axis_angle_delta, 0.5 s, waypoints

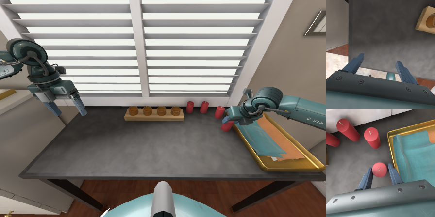R 492 -324 60, 44 -1 -90, -1 -100 0, 43. L 436 357 165, 1 -1 -100, -1 -100 1, 90. Base. Head 0 38. Camera 116 0 434, 79 0 -62, 0 -100 0

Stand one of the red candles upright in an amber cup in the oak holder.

right position: 0.0 -0.1 -0.1; gripper: 3.5
left position: 0.0 0.0 0.0
base: 0.0 0.0 0.0
head: -0.2 0.1
